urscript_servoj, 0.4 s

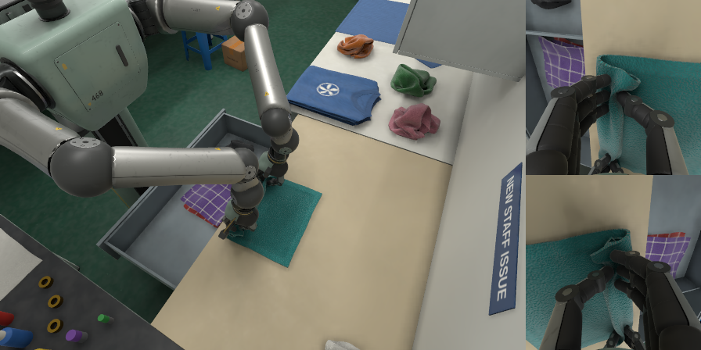R joints 96 8 -121 70 -68 28 -29, 554 -76 815, -23 3 -97, -97 0 23, 3, tips 0 -9 144, 23 5 145, 0 12 148, -23 7 146. L joints 97 11 -124 71 -69 30 -31, 548 104 815, -27 -1 -96, 96 0 -27, 8, tips 0 14 145, 23 -12 147, 0 -12 147, -23 -12 146. Torso joints 698. Base. Camera 832 -357 1592, -32 49 -81, 87 49 -4
servoj([1.6760, 0.1476, -2.1178, 1.2152, -1.1892, 0.4912, -0.4977]) # right
rq_move(249) # right
set_thumb([0.000, -0.009, 0.144]) # right
set_index([0.023, 0.005, 0.145]) # right
set_middle([0.000, 0.012, 0.148]) # right
set_ring([-0.023, 0.007, 0.146]) # right
servoj([1.6888, 0.1836, -2.1556, 1.2310, -1.1979, 0.5291, -0.5381]) # left
rq_move(239) # left
set_thumb([0.000, 0.014, 0.145]) # left
set_index([0.023, -0.012, 0.147]) # left
set_middle([0.000, -0.012, 0.147]) # left
set_ring([-0.023, -0.012, 0.146]) # left
set_torso([0.698])
set_base([0.000, 0.000, 0.0000])

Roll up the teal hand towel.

servoj([1.6920, 0.2311, -2.0766, 1.4010, -1.1219, 0.2777, -0.3814]) # right
rq_move(239) # right
set_thumb([0.000, -0.016, 0.146]) # right
set_index([0.023, 0.018, 0.148]) # right
set_middle([0.000, 0.011, 0.145]) # right
set_ring([-0.023, 0.017, 0.147]) # right
servoj([1.7077, 0.2778, -2.1068, 1.4222, -1.1266, 0.3147, -0.4167]) # left
rq_move(231) # left
set_thumb([0.000, 0.016, 0.145]) # left
set_index([0.023, -0.019, 0.147]) # left
set_middle([0.000, -0.014, 0.145]) # left
set_ring([-0.023, -0.018, 0.147]) # left
set_base([0.000, 0.000, -0.0002])
